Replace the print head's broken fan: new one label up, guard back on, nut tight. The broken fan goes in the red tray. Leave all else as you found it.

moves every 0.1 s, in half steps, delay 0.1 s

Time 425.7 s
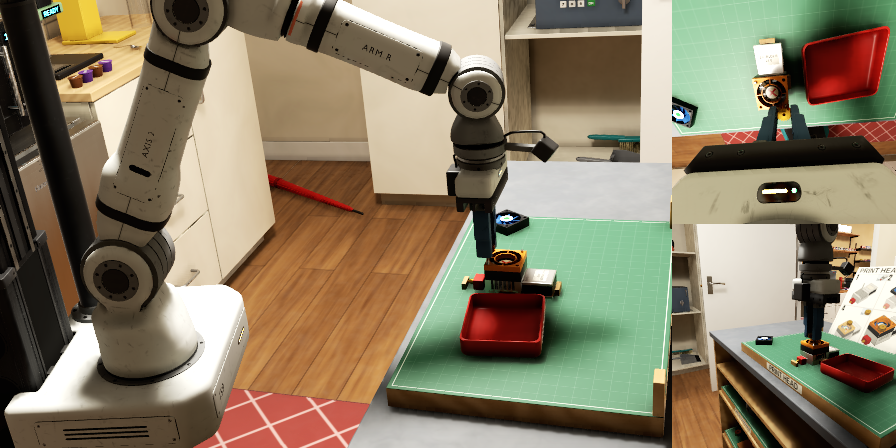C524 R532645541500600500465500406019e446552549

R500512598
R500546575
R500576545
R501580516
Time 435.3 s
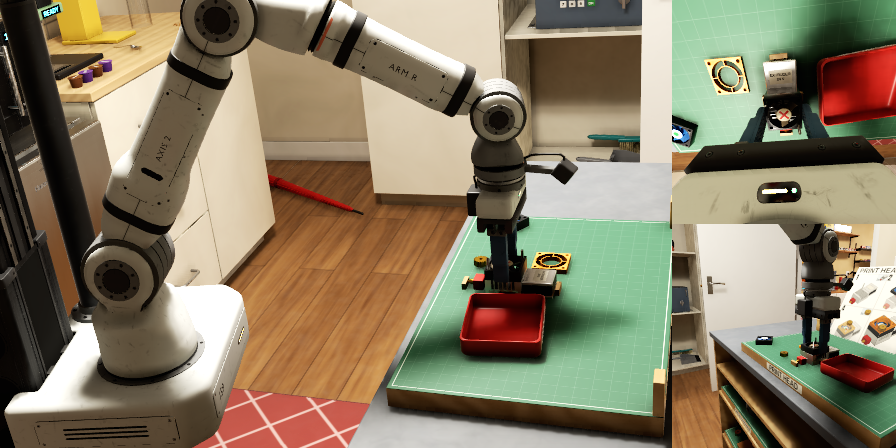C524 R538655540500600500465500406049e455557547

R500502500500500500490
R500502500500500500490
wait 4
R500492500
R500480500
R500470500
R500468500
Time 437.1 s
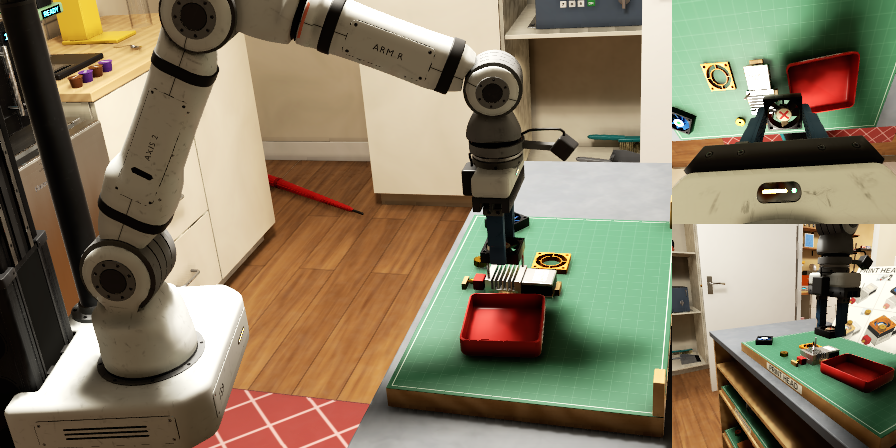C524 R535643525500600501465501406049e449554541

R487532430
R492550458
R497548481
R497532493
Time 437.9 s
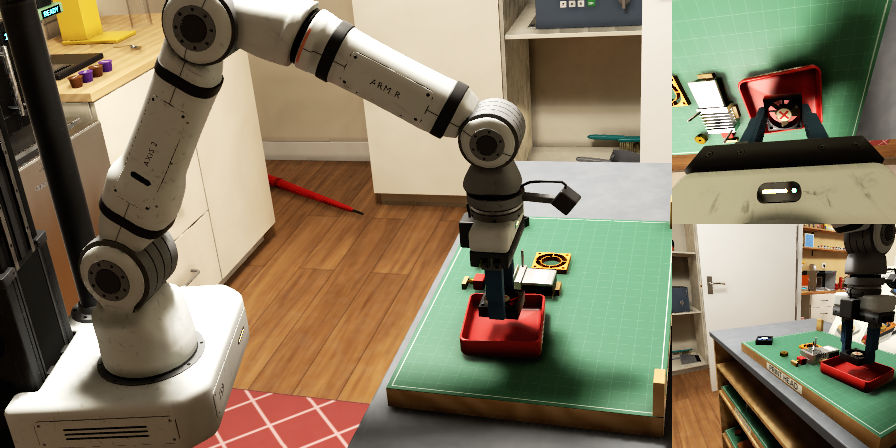C524 R533653512500600500465500406049e452556537

hold
R500502500
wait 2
R500514500
R500526500
R500538500
R498538500
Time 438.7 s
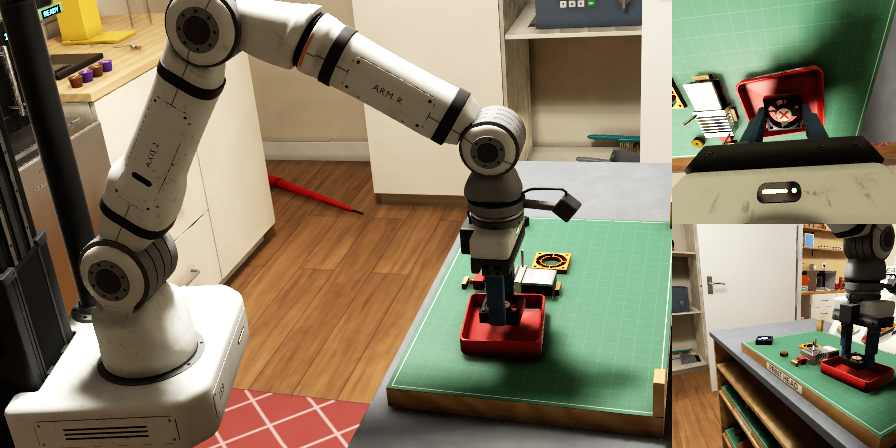C524 R533657512500600500465500406049e453557536

R498530500
R500518500498500500511
R500508500
R500504500500500500500
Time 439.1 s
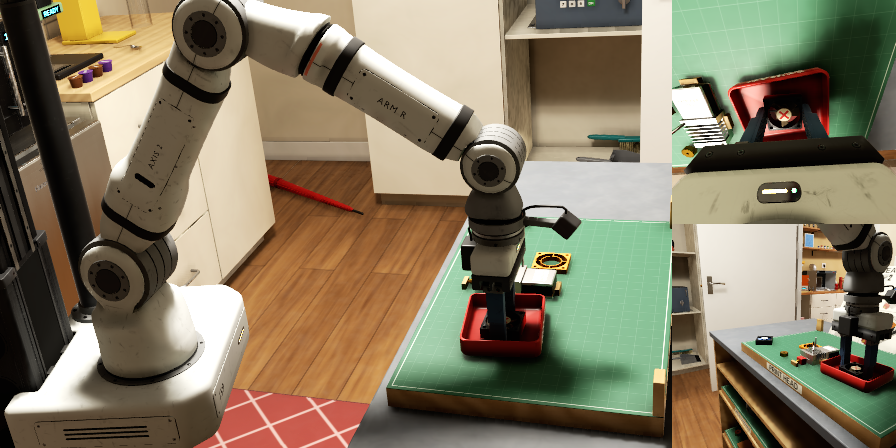C524 R533661512500600500465500406049e455558536

hold
hold
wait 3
R500494502
R500486502
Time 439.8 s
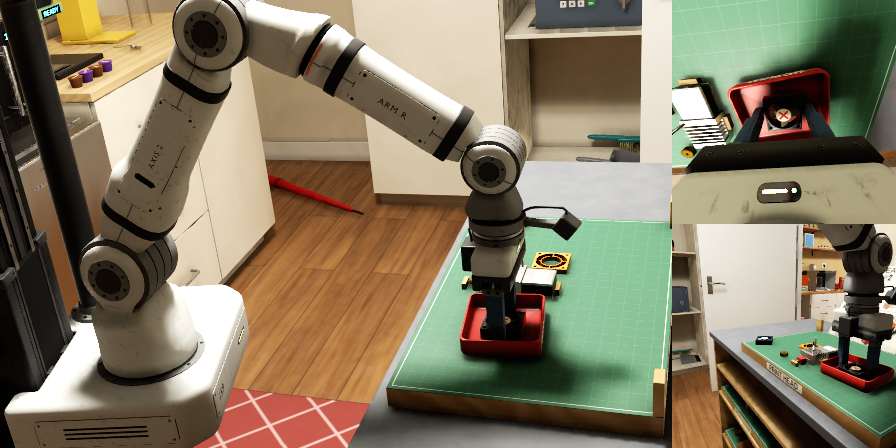C524 R533661511500600500465500406060e455558536

R498474500
R500464502500500500506
R502446511500504500500
R505434529500506500500
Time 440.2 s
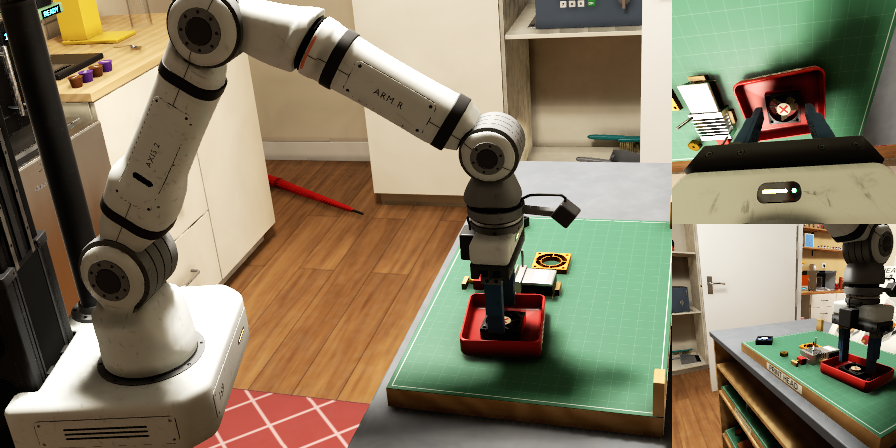C524 R533655512500600500465500406065e452556537

R511448561500514500500
R517476593500520500500
R522496610500524500500
R519502612500524500500
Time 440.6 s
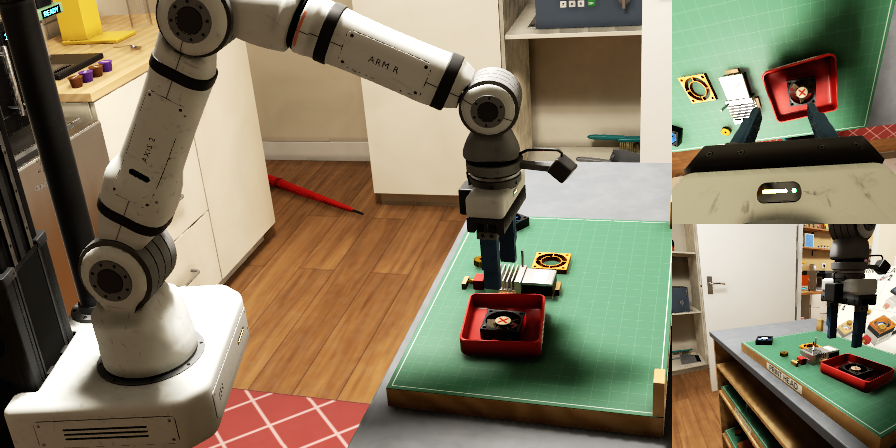C524 R535645526500600500455500411066e450554544

R519502612502524500500
R521502612502524500500
R521502612500524498500
R522502610500524498500
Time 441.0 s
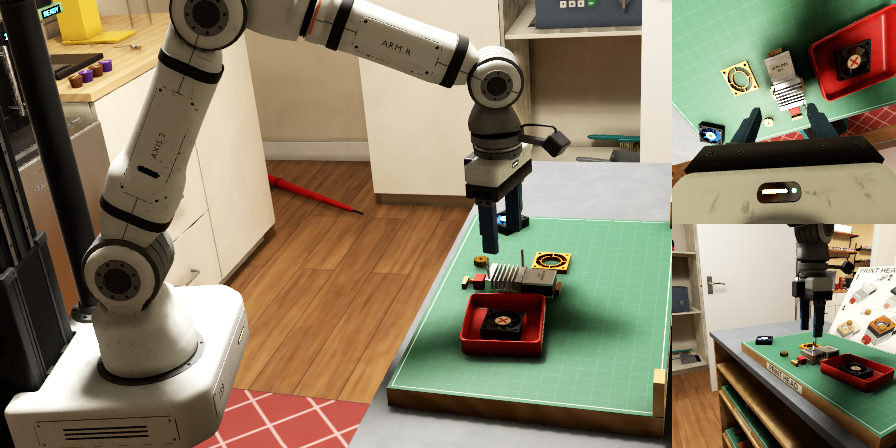C524 R540645549500600500440499420066e452555552

R520502610502524498500
R522504610502524500500
R521502612502524500500
R520506610500524500500
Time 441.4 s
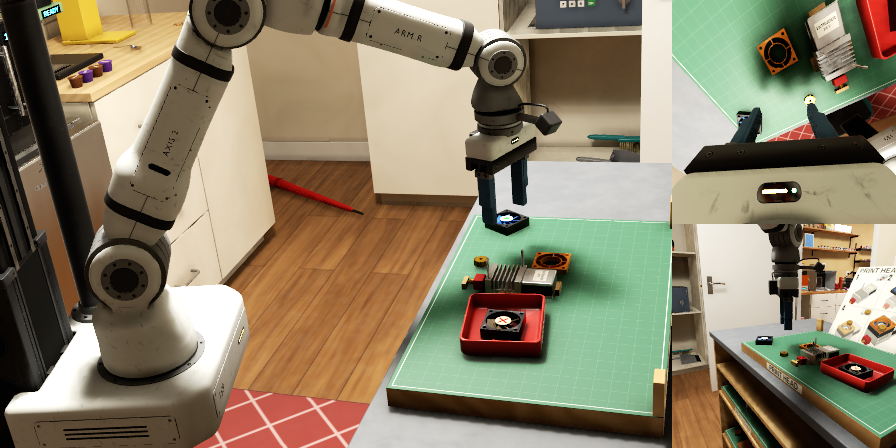C524 R544645572500600500427500431066e457558561

R517524593500520498500
R513544570502516498500
R507548538502508500500
R503538515
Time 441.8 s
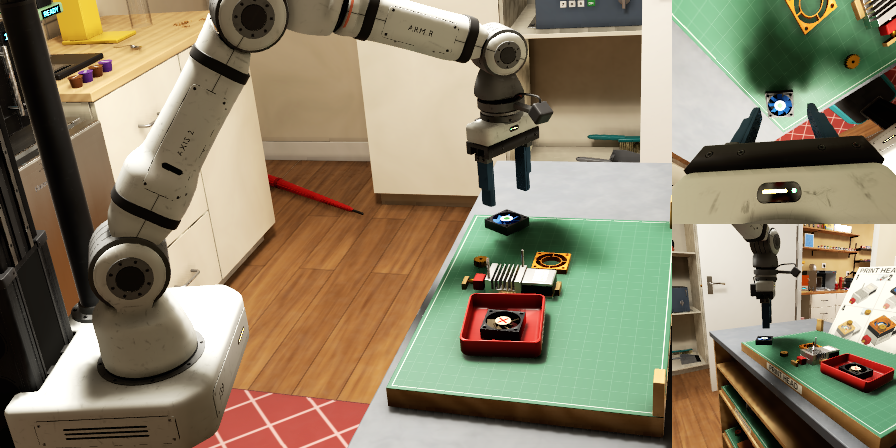C524 R547651589500600500419500442066e462563567

R500520502
R500508500
hold
hold
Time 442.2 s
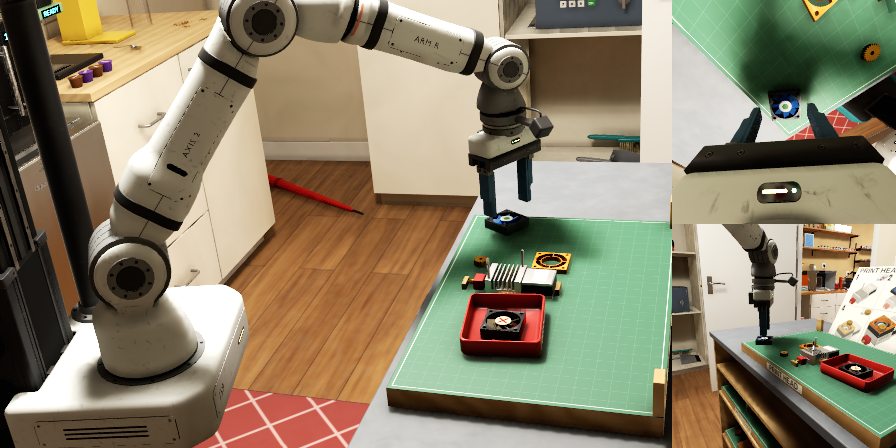C524 R547654590500600500419500442066e463563568

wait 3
R498512500
R496522499
R496530499500502500500
R498530500
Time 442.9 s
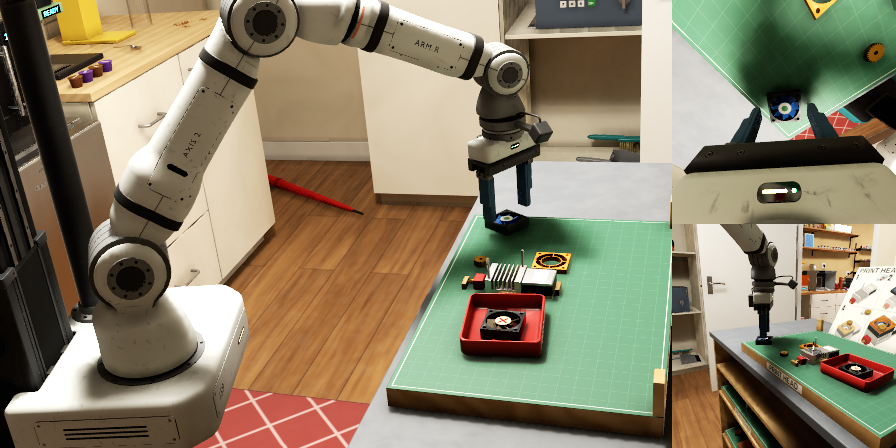C524 R546658590500600500418500442066e463564568

R500526500
R500522500
hold
hold
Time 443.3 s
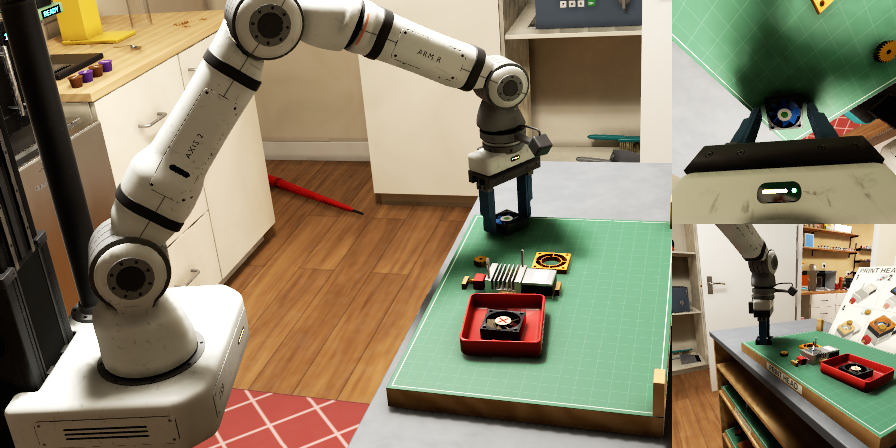C524 R547662590500600500418500443066e465565568

hold
R500502500500500500460
R500502500500500500460
R498502500500500500460
R498502500500500500460
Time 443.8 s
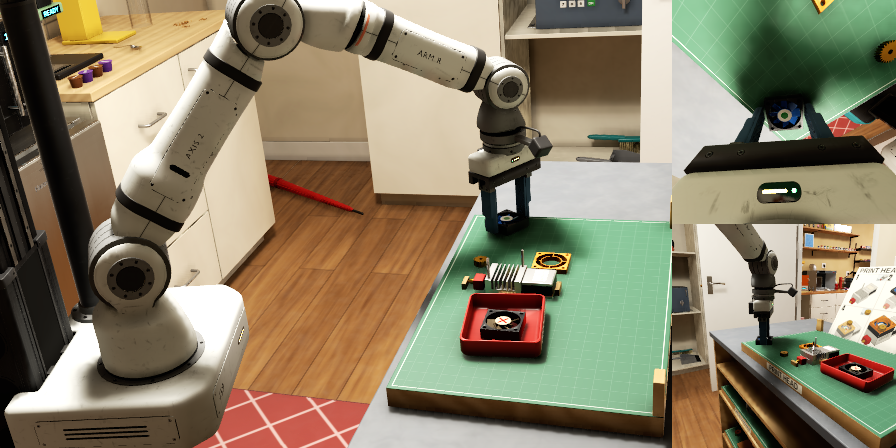C524 R547662590500600500418500443050e465565568

R500502500500500500490
R500502500500500500490
R500502500500500500490
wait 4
R500494500
R500484500
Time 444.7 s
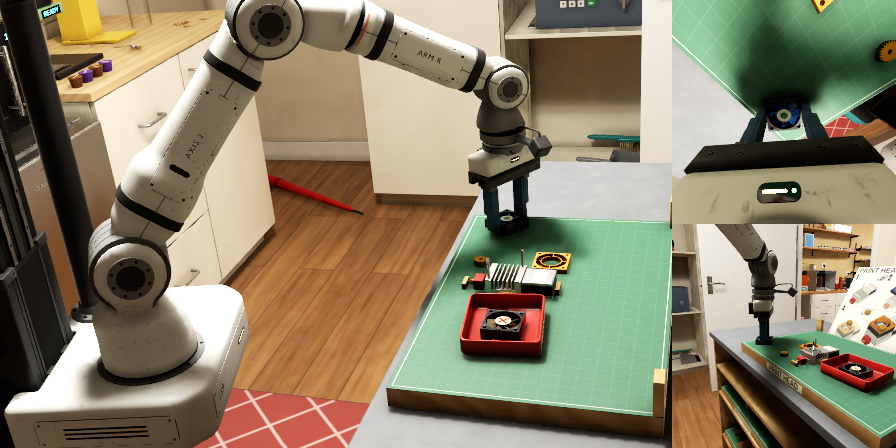C524 R547662590500600500418500443049e465565568

R500468500
R498454498
R496432489500496500500
R495418475500490500500
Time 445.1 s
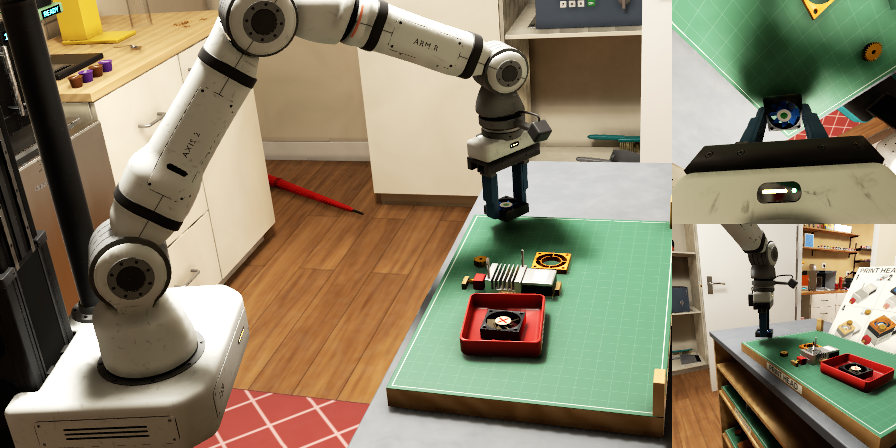C524 R546652589500600500419500442049e461562567

R489440441500480500500
R487472410500470500500
R484494393500464500500
R482500393498462500500
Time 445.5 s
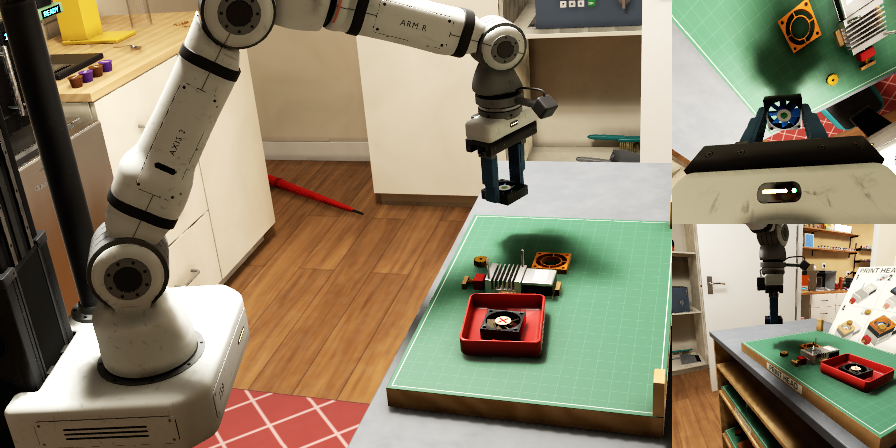C524 R544643573500600501431501427049e456558560

R480502392498464502500
R482502393498464502500
R483504395500464500500
R484506403500466500500
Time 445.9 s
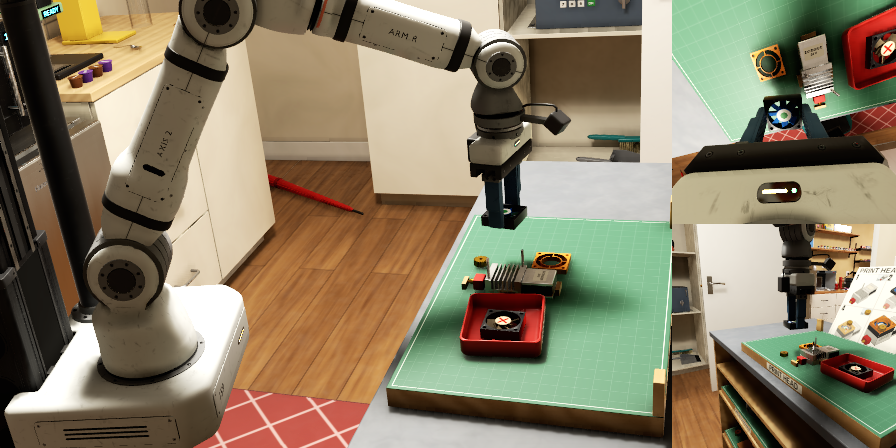C524 R540644551500600500452500412049e452555552

R488512426498474500500
R491518451498484502500
R496518477498492500500
R500512492
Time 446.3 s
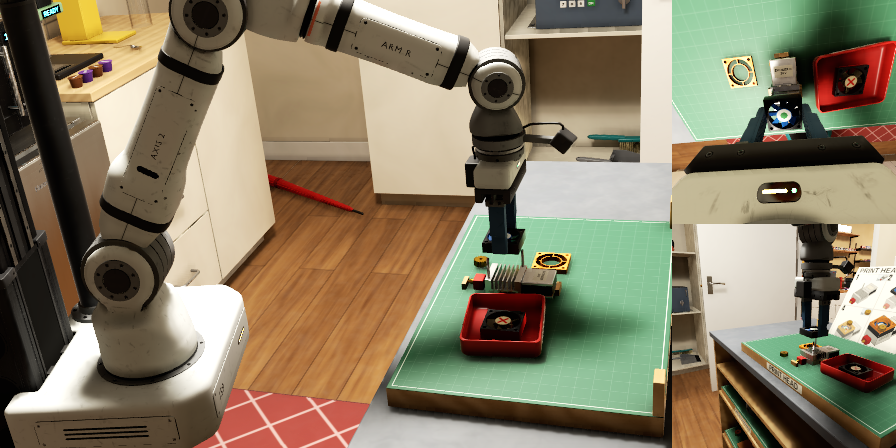C524 R539646540500600500464500407049e452555548

R500506500500500500500
hold
hold
hold
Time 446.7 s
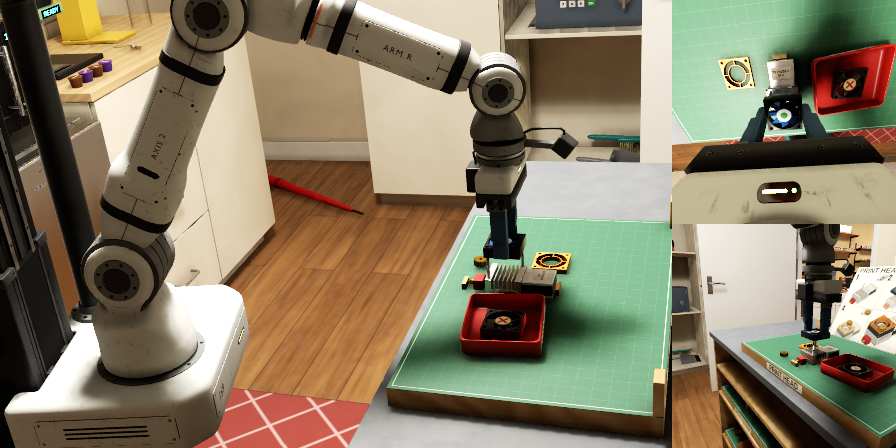C524 R539647540500600500464500407049e452555548

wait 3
R498502500
R498506500
R498510500500498500500
R500514500
hold
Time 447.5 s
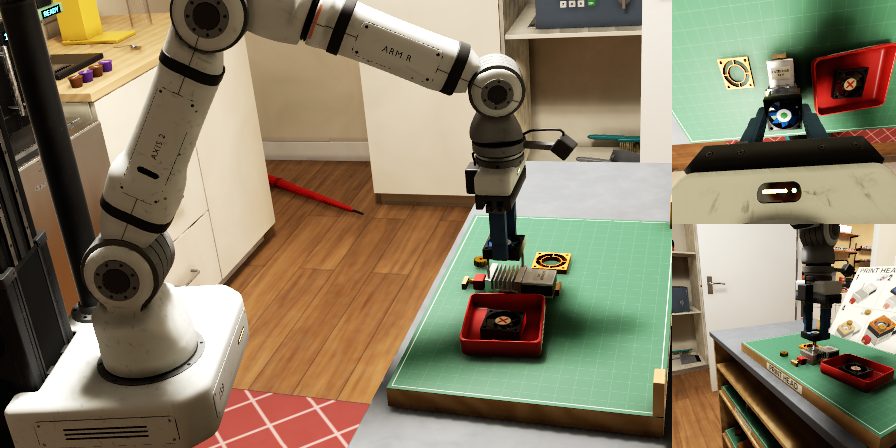C524 R539648540500600500465500406049e452555548

R500506500
hold
hold
R500508500
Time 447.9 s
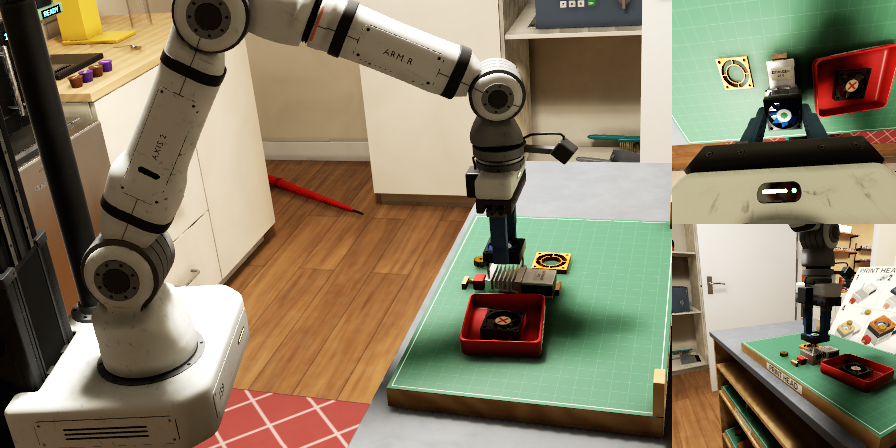C524 R539648540500600500465500406049e452555548

R500512500
hold
hold
hold
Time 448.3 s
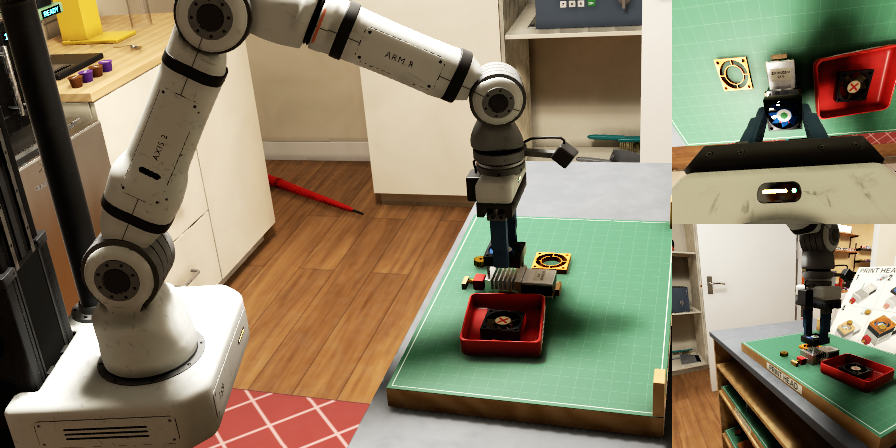C524 R539650540500600500465500406049e453556547

R500510500
R500518500
R500524500
R500524500
R500522500
